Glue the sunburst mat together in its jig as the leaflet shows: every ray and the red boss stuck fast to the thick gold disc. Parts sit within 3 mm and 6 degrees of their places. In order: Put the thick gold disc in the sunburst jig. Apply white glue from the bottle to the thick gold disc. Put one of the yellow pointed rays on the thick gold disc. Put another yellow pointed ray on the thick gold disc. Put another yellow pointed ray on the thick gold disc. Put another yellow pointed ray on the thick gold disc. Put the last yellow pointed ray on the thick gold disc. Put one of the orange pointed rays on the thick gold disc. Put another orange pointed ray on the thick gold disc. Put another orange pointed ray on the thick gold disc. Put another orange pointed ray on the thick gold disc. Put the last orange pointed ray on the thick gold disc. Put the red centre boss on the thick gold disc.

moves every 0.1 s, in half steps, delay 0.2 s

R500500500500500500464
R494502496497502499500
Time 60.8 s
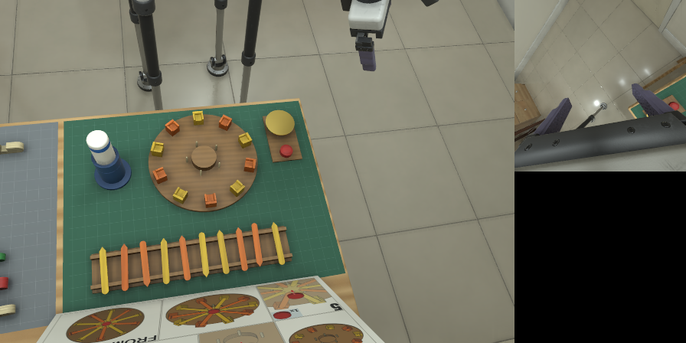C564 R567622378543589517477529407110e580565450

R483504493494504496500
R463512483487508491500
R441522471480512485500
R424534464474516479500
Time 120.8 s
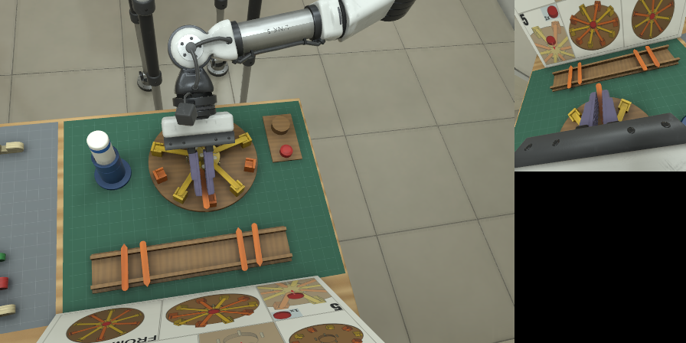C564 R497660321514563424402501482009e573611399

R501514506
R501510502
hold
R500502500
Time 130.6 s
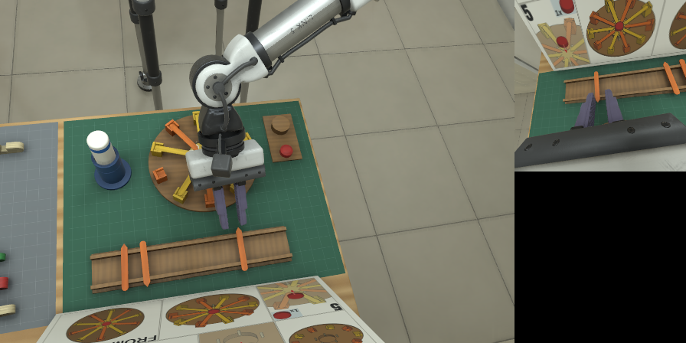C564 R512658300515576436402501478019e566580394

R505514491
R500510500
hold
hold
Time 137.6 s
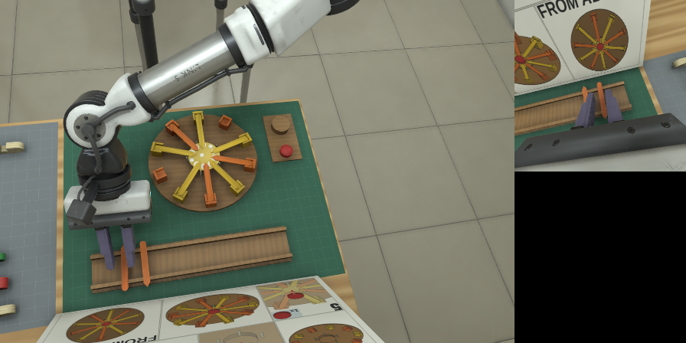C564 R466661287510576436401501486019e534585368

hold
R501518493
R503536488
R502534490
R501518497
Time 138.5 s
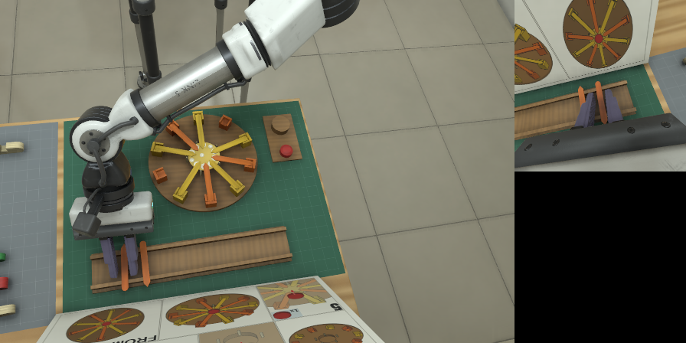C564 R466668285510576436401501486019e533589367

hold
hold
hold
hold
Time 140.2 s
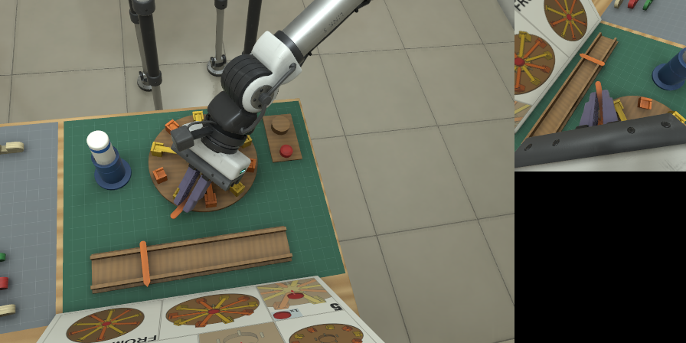C564 R488659316457577453428501569009e571576403

R469512569501540502500e527556523
R475516545501526502500e513538509
R486518522
R495514507502504499500
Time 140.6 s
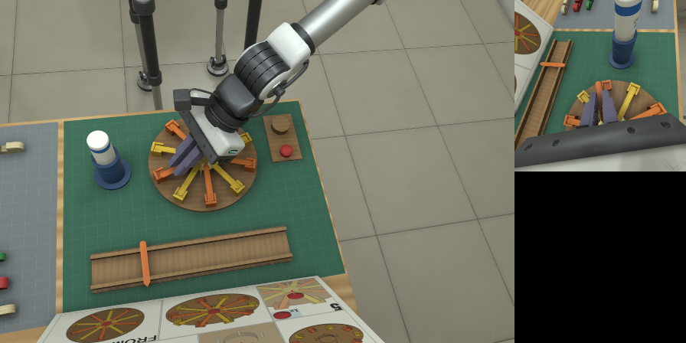C564 R483662330444576468451500587009e578587409

R498508501
R500504500
hold
hold
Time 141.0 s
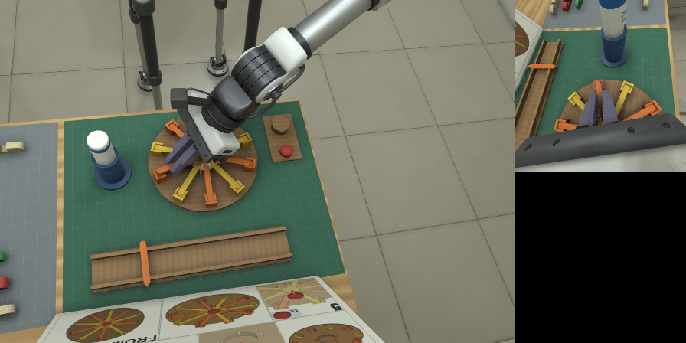C564 R482664331444577470453500588009e578589409

R500502500
R500510500
R500516500
R500514500
R499510498500500500510
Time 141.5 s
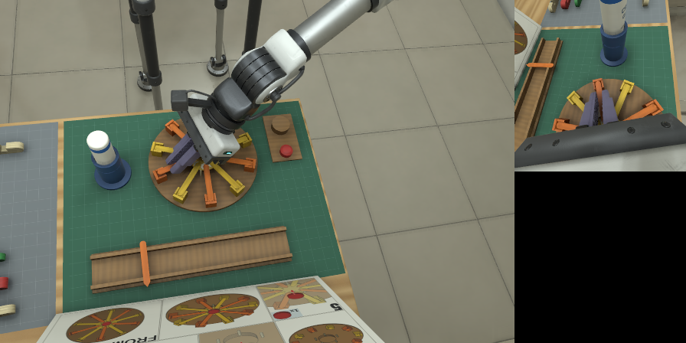C564 R482666331444577470453500588009e578590408

hold
hold
hold
hold
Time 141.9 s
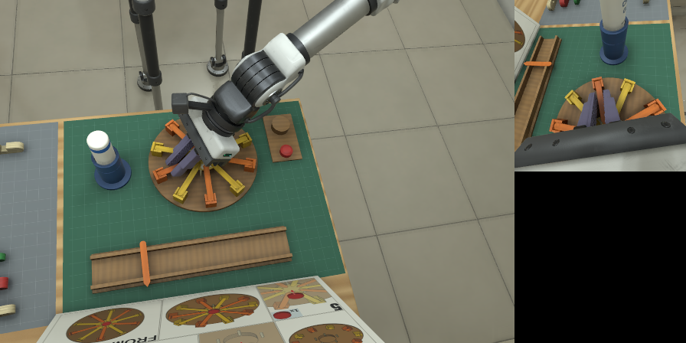C564 R482667331444577470453500588019e578590408

hold
R500484500
R499468498502498499500
R496454478507480492500
R491446453514460482500e442404450
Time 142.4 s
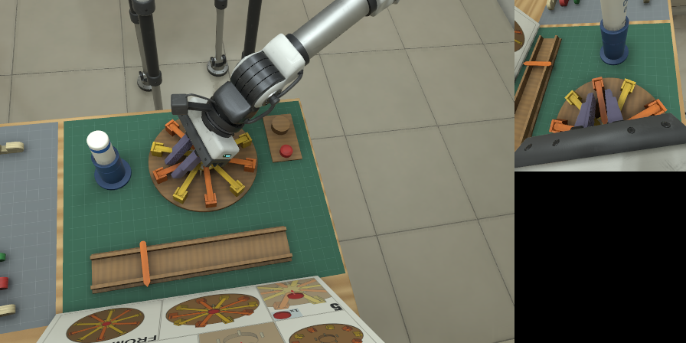C564 R482665331444577470452500588019e577588408

R485454432519442480500e432428433
R482470418521430483500e434484419
R484484408517420489500e431508413
R484492403510412493500e427522413
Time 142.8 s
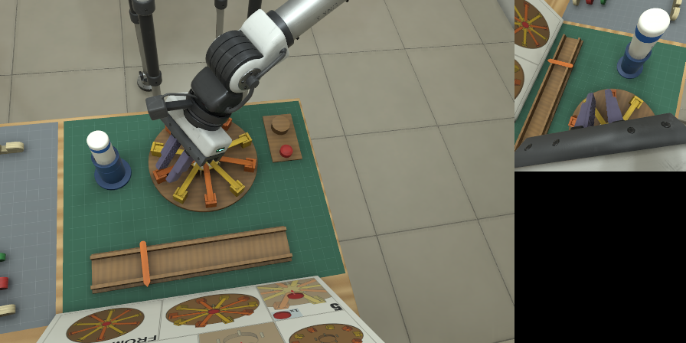C564 R479655320465586464426498568019e565575395

R483504401498410496500e420522419
R484518403488410497500
R489528423483428497500
R492536451485452496500
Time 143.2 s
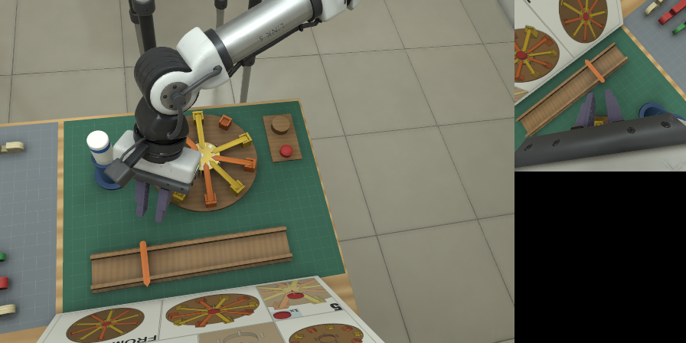C564 R476654299495589454401499510019e547579377

R497534475490474498500
R500526491
R502514499
R501508502
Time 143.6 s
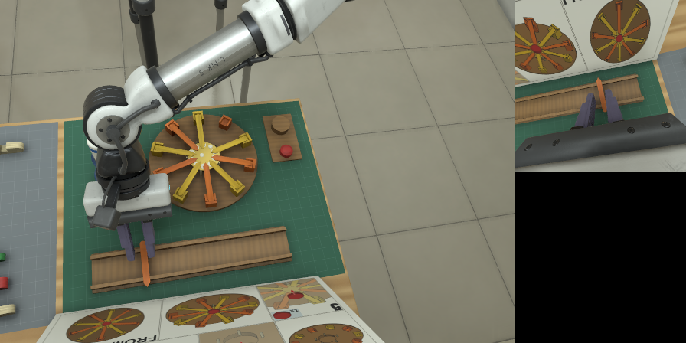C564 R474660290512584447402500479019e538583371

hold
hold
hold
R500520496
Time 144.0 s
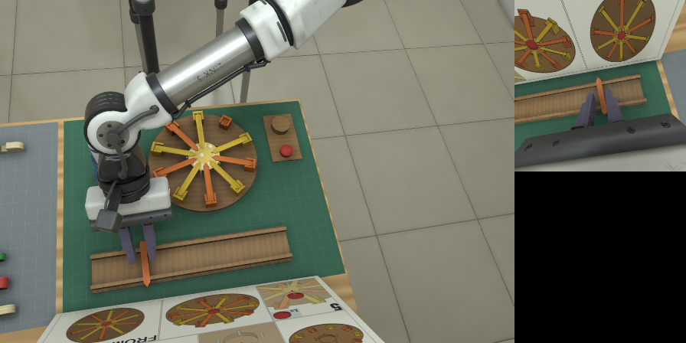C564 R474662290512584447402500479019e538583371

R501538493
R499534494
R498518496
hold
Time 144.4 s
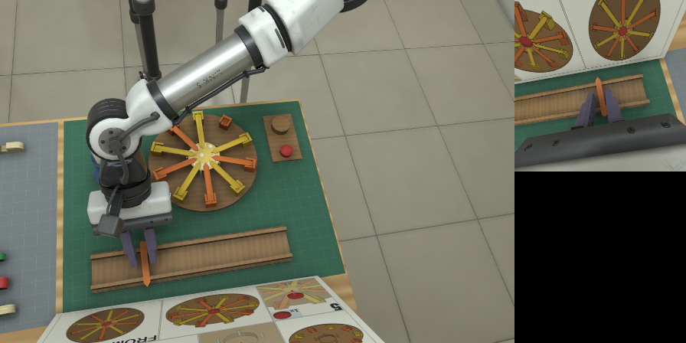C564 R474667289512584447402501479019e537587370

hold
R501500502500500500489
hold
R500500500
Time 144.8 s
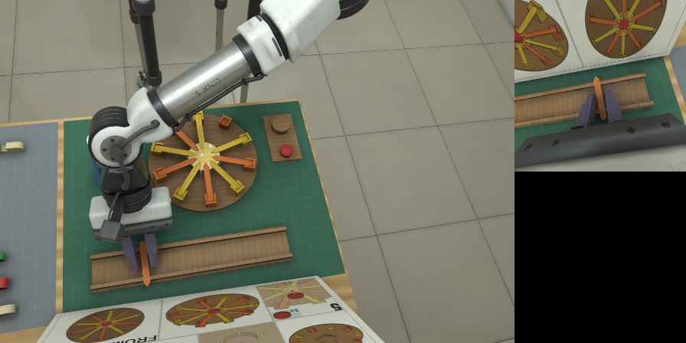C564 R474668289512584447402500479019e537587369

hold
hold
hold
hold
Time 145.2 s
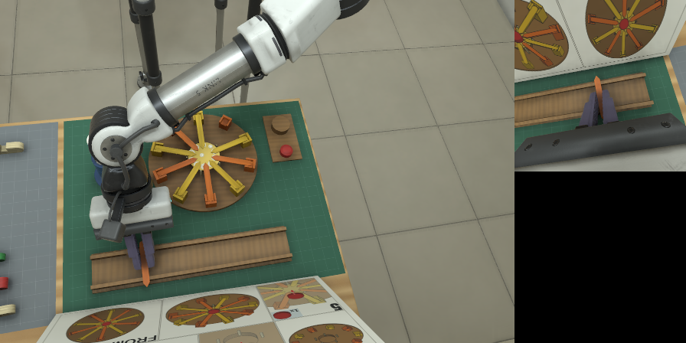C564 R474668289512584447402500479009e537587369

R500500500500500500497
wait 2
R500484500
R504470505500502500500
R523464529500510500500
R546466558500520500500
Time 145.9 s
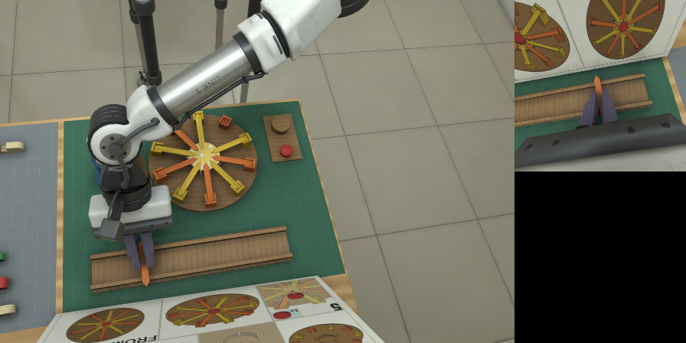C564 R474665289511584447402500480009e538586370

R560476582500528500500e590454574
R563484598500534500500e597464589
R562492608502536499500e606498599
R557496612502534499500e599506607
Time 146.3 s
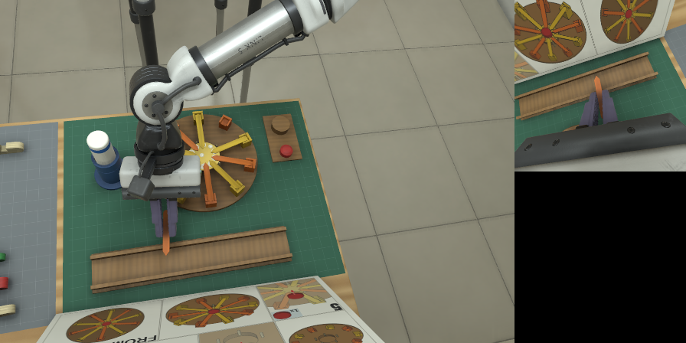C564 R486659305501584446400501499009e556577385

R549500614501534502500
R542502618500536500500e578512620
R533506617500534500500e567516619
R525510610503532501500e548502612
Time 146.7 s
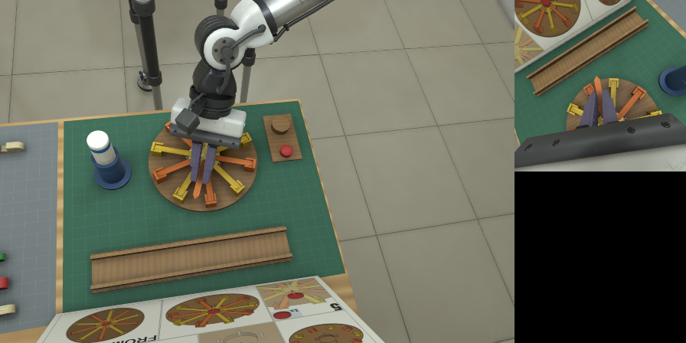C564 R497659330487584448403501525009e575579409

R516514588503526501500e529496586
R510518562502518499500e516498557
R505518533e508504525
R503514510e505510506
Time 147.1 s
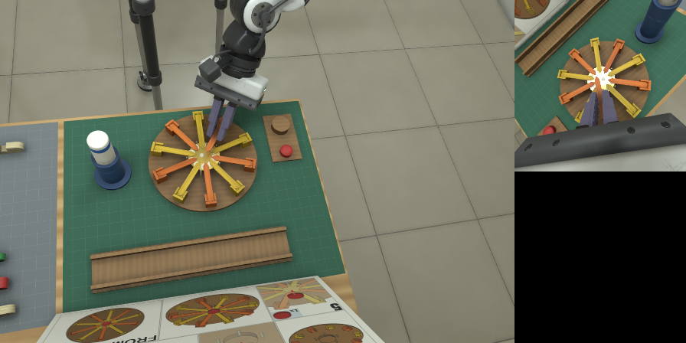C564 R501662349478585451409500542009e583579428

R500510500e504506498
R500506500e501502497
hold
hold
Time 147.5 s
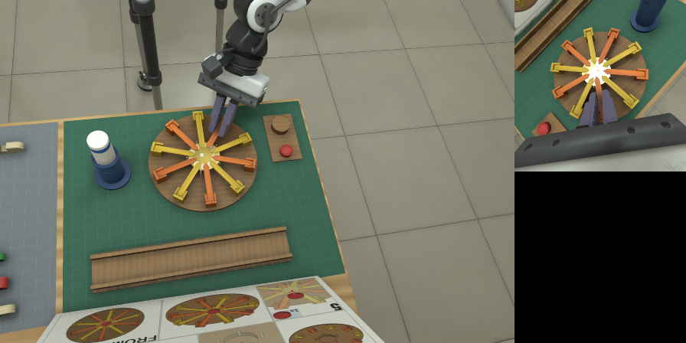C564 R501664350477585452410500543009e583581428

hold
R500510500
R500516500
R500514500
R501510502500500500510
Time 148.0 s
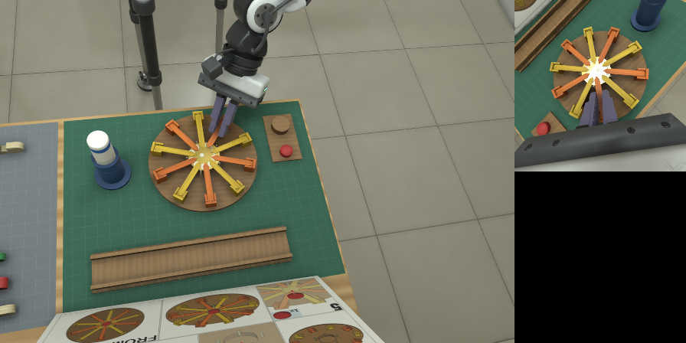C564 R501665350477585452410500543009e583582428

hold
hold
hold
hold
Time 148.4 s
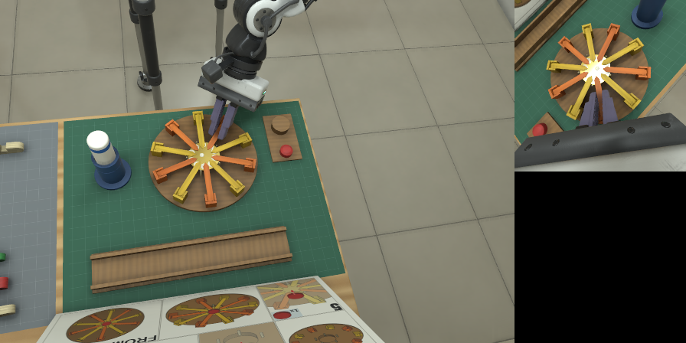C564 R501666351477585452410500543009e584583428

hold
hold
hold
R500484500
R504468500498500501500
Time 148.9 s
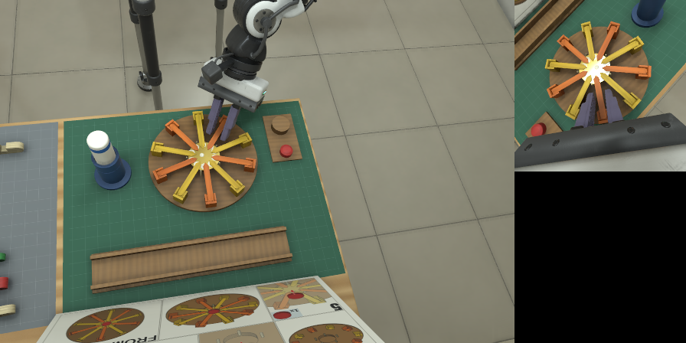C564 R501667351477585452410500543019e584584428

R530460497493498504500e503468552
R558460492486496507500e510476589
R586470489478496509500e511498613
R600480487474494510519e510516622
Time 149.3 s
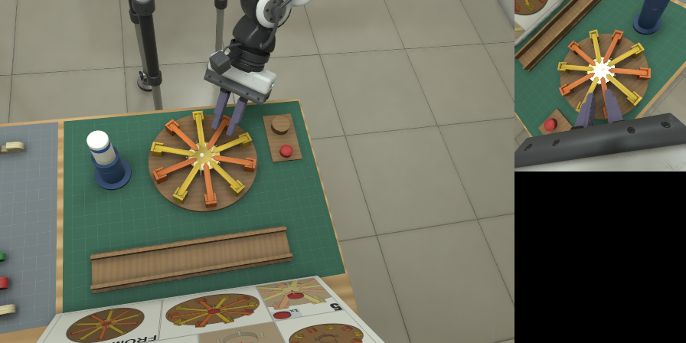C564 R508659350476581447409500542019e584578438

R602492486473492513500e504526609
R596502487475494512500
R573512489481496507500
R547518492488496503500
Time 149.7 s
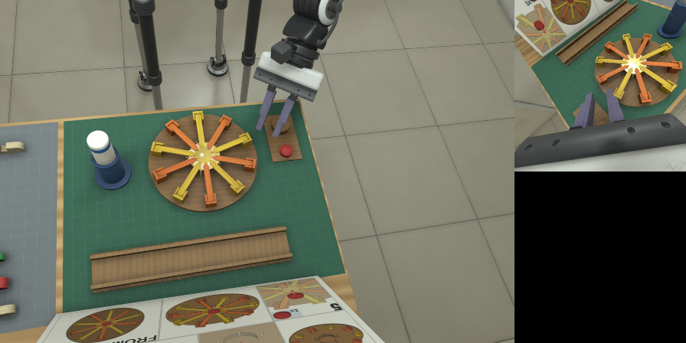C564 R529657347472568432407500538036e585582461

R522518496495498503500
R508514498
R500508500
hold
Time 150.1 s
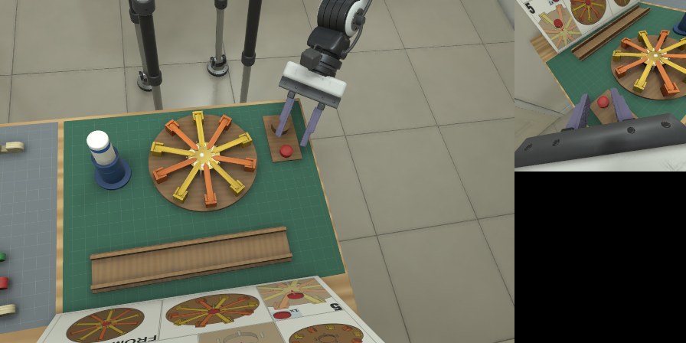C564 R535661346472563428407500536038e586587465

hold
hold
R496522493
R494542487
R497538488498500501500
